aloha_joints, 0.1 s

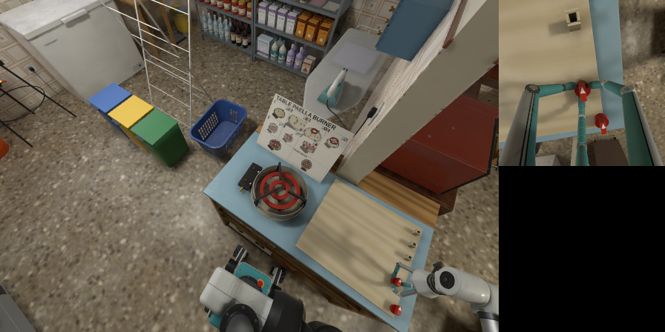R joints 90 99 -92 106 -92 83 -33, 363 -519 844, 0 -1 -100, -76 -65 0, 26, tips 0 -18 198, 17 11 199, -16 9 199. Torso joints 290. Base. Camera 106 19 1797, 42 23 -88, 47 -88 -1
[1.573, 1.735, -1.600, 1.857, -1.606, 1.457, -0.582, 0.15, 0.000, -0.018, 0.198, 0.017, 0.011, 0.199, -0.016, 0.009, 0.199, 0.290, 0.000, 0.000, 0.000]

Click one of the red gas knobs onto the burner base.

[1.589, 1.735, -1.562, 1.866, -1.593, 1.510, -0.571, 0.06, 0.000, 0.005, 0.189, -0.016, -0.010, 0.183, 0.017, -0.009, 0.183, 0.290, 0.000, 0.000, 0.000]
